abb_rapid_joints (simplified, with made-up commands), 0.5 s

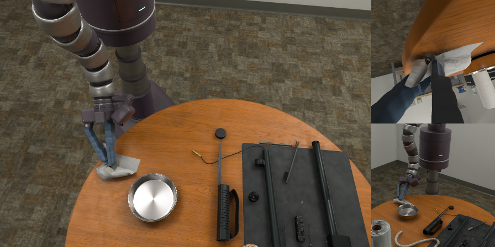R joints 35 33 11 28 -21 -27 1, 471 -355 21, 68 -43 -59, 61 78 13, 2. Torso joints 378. Camera 908 -385 873, -40 33 -86, 62 78 1
MoveAbsJ [35.3,32.9,10.5,27.5,-21.1,-27.1,0.7], v10, fine, tool0;
g_MoveTo 1.9;
Set_torso [377.5];

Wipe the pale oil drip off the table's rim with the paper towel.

MoveAbsJ [34.1,32.9,10.4,25.6,-19.6,-24.9,4.3], v100, fine, tool0;
g_MoveTo 0.1;
